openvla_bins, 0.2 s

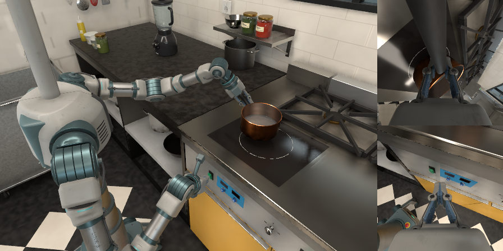R 64 208 998, 41 7 91, 88 23 -41, 0. L 261 -90 1122, 65 63 43, 76 -58 -30, 17. Base. Camera 1654, -4 -80 -59

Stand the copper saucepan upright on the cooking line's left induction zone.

121 139 154 137 136 130 0 145 141 122 128 128 128 1 128 128 128
